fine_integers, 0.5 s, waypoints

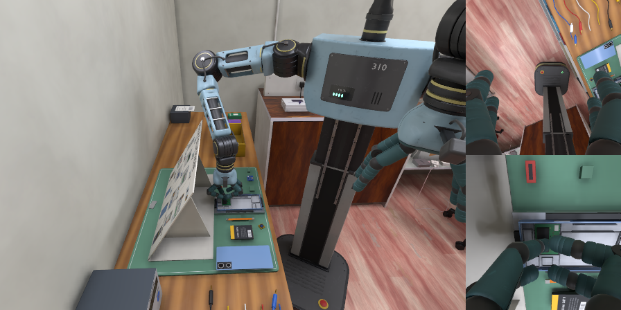R 310 -335 40, 0 -1 -100, -51 86 -1, 0, tips 1 2 132, 19 13 106, -19 12 105, -19 -13 105. L 541 110 431, 0 0 -100, 0 -100 0, 112, tips 19 66 131, 19 -66 131, -19 -66 131, -19 66 131. Base. Camera 922 7 676, -75 -38 -54, -46 89 2
31013,-33483,3974,8301,-30278,136,0,93,187,13180,1857,1293,10589,-1857,1222,10525,-1857,-1282,10533,54125,10985,43109,-31409,-1,17,11170,1857,6610,13105,1857,-6608,13104,-1857,-6608,13104,-1857,6613,13102,0,0,0

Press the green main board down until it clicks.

30921,-33305,4974,8250,-30255,-29,0,94,-12,13281,1857,1324,10648,-1857,1231,10516,-1857,-1221,10560,54289,10804,43100,-31403,-3,27,11170,1857,6610,13105,1857,-6608,13104,-1857,-6608,13104,-1857,6613,13102,0,26,0
